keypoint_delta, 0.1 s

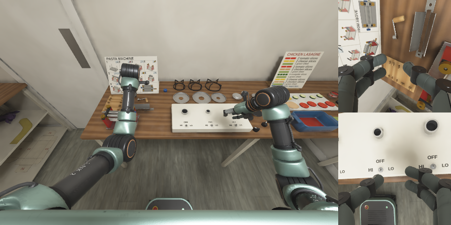R 329 480 396, -10 91 40, 99 11 0, 31, tips 0 -25 145, 12 23 146, -12 23 146. L -214 460 587, -20 82 53, 3 55 -84, 24, tips 0 21 146, 12 -20 147, -12 -20 147. Base. Head 0 49. Camera 671, 0 76 65, 100 0 0

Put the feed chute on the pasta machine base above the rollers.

R500500500495499500504500500t500500500i500500500m500500500 L503541500498496505498504493t500497500i500503500m500502500 B500500500 E500500
